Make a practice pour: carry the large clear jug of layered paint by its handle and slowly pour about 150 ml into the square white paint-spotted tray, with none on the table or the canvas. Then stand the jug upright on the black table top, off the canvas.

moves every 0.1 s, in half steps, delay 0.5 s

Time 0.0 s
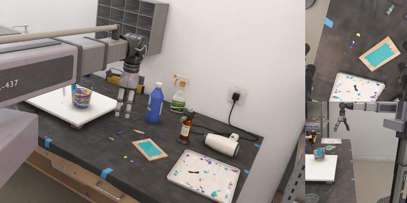C523 R490613498500600500509500600126t518426647i518574647m482574647r482426647e479552476

hold
R495500510t500506500i500494500m500494500r500506500
R489500528t500512500i500489500m500489500r500511500
R478500549499500498500t500511500i500489500m500489500r500511500
R469500567t500509499i500490499m500490499r500511499
R458500582499500498500t500506500i500489500m500489500r500511500
R451500591499500498500t500505500i500489500m500489500r500511500
R444500596499500496500t500506500i500488500m500488500r500512500
R441500594t500507500i500489500m500489500r500511500
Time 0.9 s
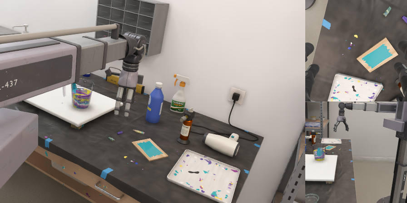C523 R489613502500600500509500600115t518435647i518565647m482565647r482435647e478552478

R436500592499502498500t500508500i500489500m500489500r500511500
R433500591499502498500t500508500i500488500m500488500r500512500
R432500587t500508500i500488500m500488500r500511500
R431500583501500497500t500509500i500495500m500495500r500505500
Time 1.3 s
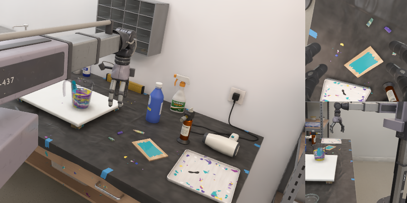C523 R478613522503600499509501600091t518444647i518551647m482551647r482449647e468552499

R427500580501500497500t500509500i500495500m500495500r500504500
R423500580501500497500t500510500i500498500m500498500
R420500579499500498500t500503500i500491499m500491499r500509499
R421500574499500498500t500513497i500478494m500478494r500523494
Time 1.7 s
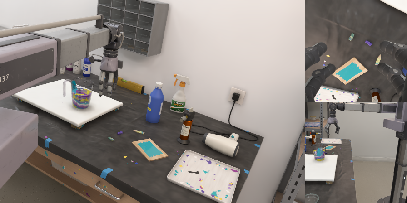C523 R464613541504600498510502599068t518454647i518538647m482538647r482463647e456552518

R419500570501500497500t500501500i500499500m500499500r500501500
R415500570501500497500t500501500i500506501m500506501r500494501
R412500567501500497500
R411500565
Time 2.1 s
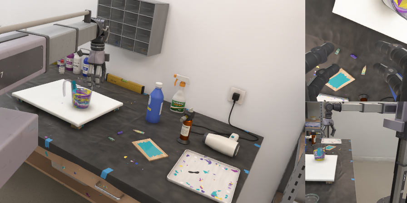C523 R448613558506600498510502599052t518464647i518533647m482533647r482467647e441552534

R413500560501500497500
R435500543
R469500520i500501500m500501500
hold
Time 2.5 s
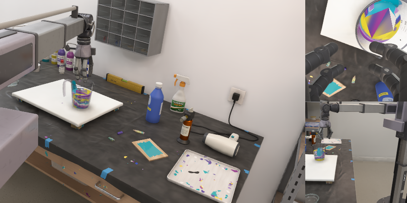C523 R431613572509600498511501599048t518467646i518530646m482530646r482470646e424552548

hold
hold
R500500500501502502500
R491500505502502506500
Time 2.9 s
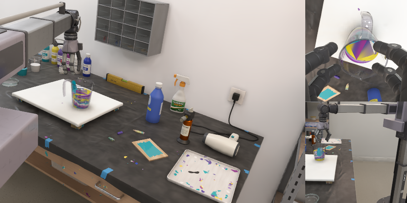C523 R417613581510599498511501599049t518467646i518532647m482532647r482468647e412552557

R480502510502504512500
R470502516504504516500
R466500519503506520500
R465498521503506520500
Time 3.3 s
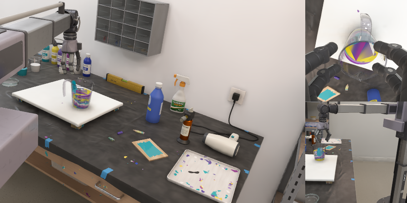C523 R417613581509600499511500599050t518467646i518533647m482533647r482468647e412552557

R465498521503506520500
R468498518503506518500
R475496513502504516500
R486496507
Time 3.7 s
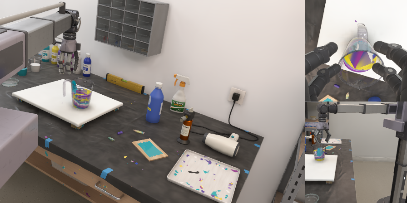C523 R411613584499600500514500599050t518467646i518533647m482533647r482468647e412552559

hold
R498500501
hold
R500502500
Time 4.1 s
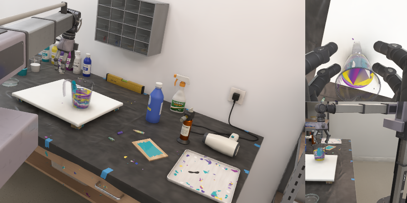C523 R404613588486599502518500598050t518467646i518533647m482533647r482468647e413552561

R500510500e501510497
R500524500e501524497
R500542500e499538498
R500554500500502500500e497546499
R500560500e497546499
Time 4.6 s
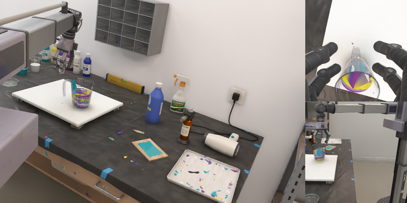C523 R404613588485599503518500598050t518467646i518533647m482533647r482468647e413552562

R500558500e497546499
R500558500e500546500
R500556500e500544500
R500548500e504546499
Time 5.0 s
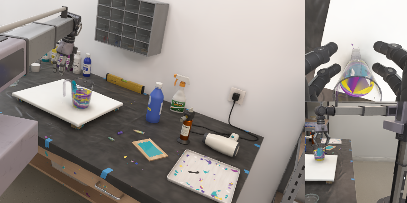C523 R404618588485599503518500598050t518467646i518533647m482533647r482468647e413556562

R500532500e504532499
hold
hold
hold
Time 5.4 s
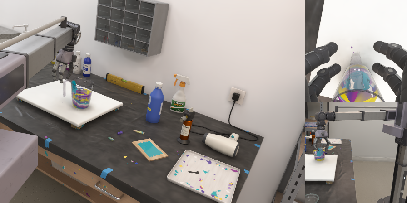C523 R404630588485599503519500598050t518467646i518533647m482533647r482468647e413569562

hold
Rr500501500
Rt500504500i500495500m500495500r500505500
hold
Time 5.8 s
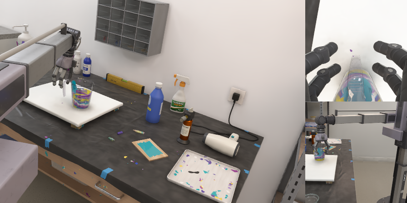C523 R404634588485599503519500598050t518467646i518533647m482533647r482468647e413573561

Rt500504500i500495500m500495500r500505500
Rt500504500i500495500m500495500r500505500
Rt500505500i500495500m500495500r500505500
Ri500495500m500495500r500505500
Rt500504500i500495500m500495500r500505500
Rt500504500i500495500m500495500r500505500
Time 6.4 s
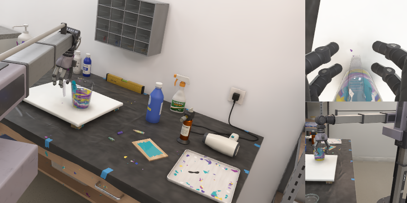C523 R404634588485599503519500598043t518470646i518529647m482529647r482471647e413573561

Rt500504500i500495500m500495500r500505500
Rt500504500i500495500m500495500r500505500
Rt500504500i500495500m500495500r500505500
Rt500504500i500495500m500495500r500505500
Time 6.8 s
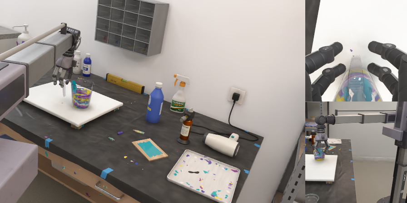C523 R404634588485599503519500598033t518475646i518524647m482524647r482477647e413573561

Rt500504500i500495500m500495500r500505500
Rt500504500i500495500m500500499r500500499
Rt500504500i500495500m500500499r500500499
Rt500504500i500495500
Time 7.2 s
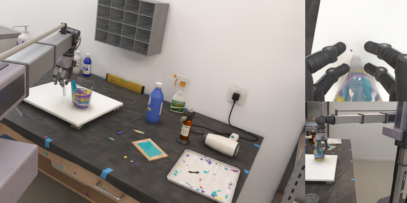C523 R404634588485599503519500598024t518479646i518519647m482519647r482482647e413573561

Rt500504500i500495500
Rt500504500i500495500m500500501
Rt500504500i500495500m500500501
Rt500504500m500500501
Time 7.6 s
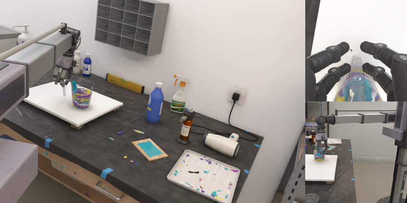C523 R404634588485599503519500598012t518485646i518513647m482517647r482484647e413573561

Rt500504500m500500499
Rt500505500r500500501
Rt500504498i500492496m500491497r500506498
Rt500504497i500491495m500490497r500508497
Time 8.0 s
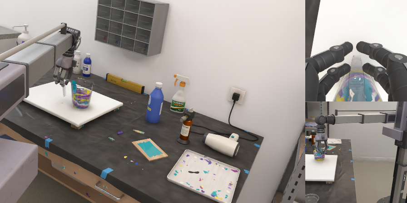C523 R404634588485599503519500598001t518490646i518507647m482518647r482483646e413573561

Rt500501498i500493497m500493498r500505498
Rt500502499
hold
hold
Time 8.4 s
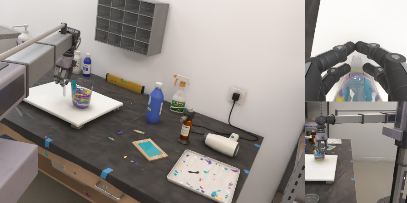C523 R404634588485599503519500598000t518493647i518506647m482518647r482483647e413573561

R500500496500494500500
R500500489500490500500i500496498
R497500482500484500500t500502499
R498500477500480500500
R498500471500474500500
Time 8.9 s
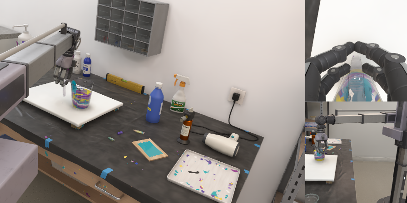C523 R404634588485599503519500598000t518492646i518504646m482516646r482484646e413573561

R500500466500470500500
R501500463500466500500
R504500464500466500500
R506500464500468500500
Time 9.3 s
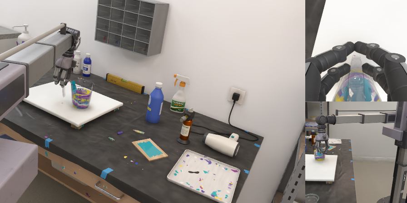C523 R403634585484599501508500600000t518491646i518504646m482516646r482484646e413573559

R508500463500468500500
R510500464500466500500
R513500465500466500500
R515500467500466500500
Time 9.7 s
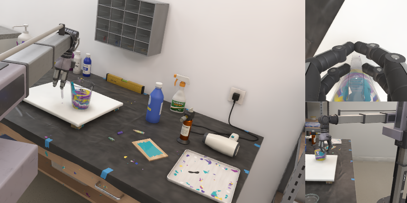C523 R403634578484599498488500599000t518491646i518504646m482516646r482484646e413573555

R516500468500468500500
R519500470500468500500
R521500471499466498500
R523500470499466498500
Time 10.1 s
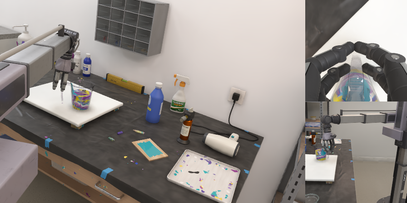C523 R405634571485599495464500593000t518491646i518504646m482516646r482484646e414573550

R524500472500468500500
R526500473500466500500
R528500477500466500500
R528500479500466500500
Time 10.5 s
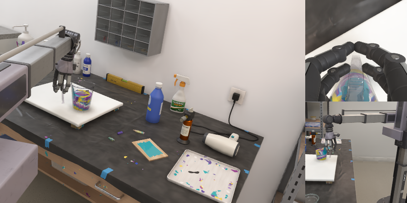C523 R410634563487599491441500580000t518491646i518504646m482516646r482484646e417573544

R528500479500468500500
R527500481500470500500
R525500487499474498500
R522500490499478498500
